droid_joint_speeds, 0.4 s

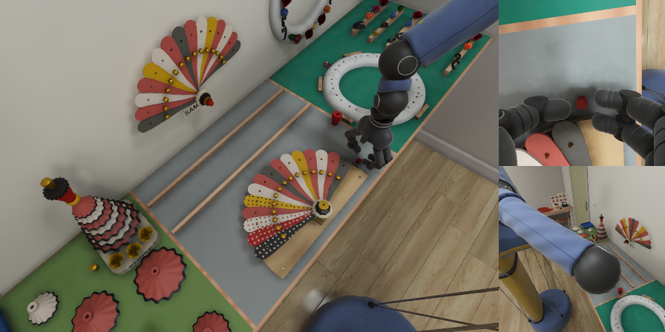R joints 70 62 -116 113 -51 -26 -35, 495 -408 791, 0 -1 -100, -98 18 -1, 24, tips 0 -24 158, 15 22 160, -15 23 160. Torso joints 915. Base. Camera 377 166 1590, 40 -32 -86, -72 -69 -8

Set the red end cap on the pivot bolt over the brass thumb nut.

[-0.07, -0.04, 0.00, -0.07, 0.07, -0.01, -0.04, 0.85, 0.000, 0.000, 0.000, 0.000, 0.000, 0.000, 0.000, 0.000, 0.000, 0.000, 0.000, 0.000, 0.000]
